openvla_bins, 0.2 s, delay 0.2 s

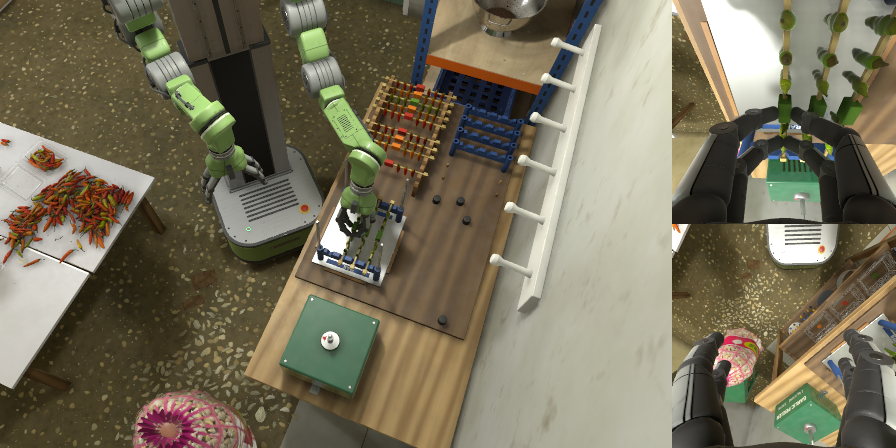R -262 -101 1310, 0 46 89, 92 -34 17, 126, tips 18 -74 147, 18 74 147, -18 74 147, -18 -74 147. L 48 15 1423, -12 70 70, 93 33 -18, 9, tips 18 13 146, 18 -13 146, -18 -7 144, -18 7 144. Base. Camera 1373, -1 -46 -89

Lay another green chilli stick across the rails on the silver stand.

128 128 128 128 128 128 255 128 128 128 128 128 128 128 128 128 128 128 128 127 128 127 128 128 128 23 128 130 129 128 125 129 128 126 129 128 130 129 128 128 128
